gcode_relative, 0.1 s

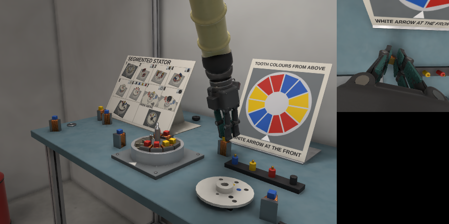R 829 -355 74, 24 -6 -97, -25 -97 0, 16. Base. Camera 92 -854 368, 67 70 -26, 72 -69 0

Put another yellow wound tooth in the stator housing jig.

G91 G1 X0.1 Y-0.1 Z2.0 A0.0 B0.0 C0.0 S0.0
